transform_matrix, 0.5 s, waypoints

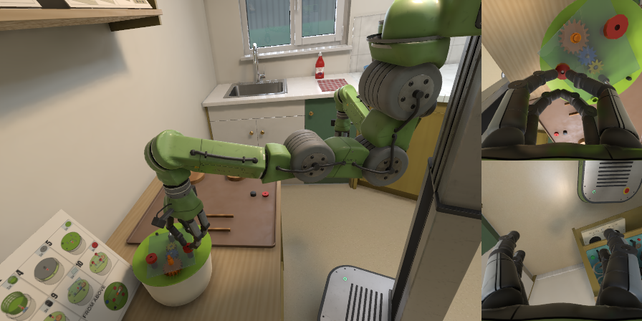R 250 -386 34, 0 0 -100, 0 100 0, 126, tips 18 -74 147, 18 74 147, -18 74 147, -18 -74 147. L 483 478 166, 1 1 -100, 100 0 1, 10, tips 19 13 145, 18 -13 145, -18 -6 145, -18 3 145. Base. Camera 101 812 647, 45 -74 -49, -88 -46 -12
right matrix: -1.000 0.000 0.000 0.250 0.000 1.000 0.002 -0.386 0.000 0.002 -1.000 0.034; gripper: 0.126; thumb: 0.018 -0.074 0.147; index: 0.018 0.074 0.147; middle: -0.018 0.074 0.147; ring: -0.018 -0.074 0.147
left matrix: 0.001 1.000 0.005 0.483 1.000 -0.001 0.011 0.478 0.011 0.005 -1.000 0.166; gripper: 0.010; thumb: 0.019 0.013 0.145; index: 0.018 -0.013 0.145; middle: -0.018 -0.006 0.145; ring: -0.018 0.003 0.145
base: 0.000 0.000 0.000

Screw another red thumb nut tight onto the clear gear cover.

right matrix: -1.000 0.000 -0.001 0.251 0.000 1.000 0.001 -0.385 0.001 0.001 -1.000 0.035
left matrix: 0.219 0.976 0.000 0.479 0.976 -0.219 0.001 0.478 0.001 0.000 -1.000 0.158; gripper: 0.000; thumb: 0.019 -0.012 0.131; index: 0.018 0.025 0.121; middle: -0.018 0.033 0.116; ring: -0.018 -0.035 0.115
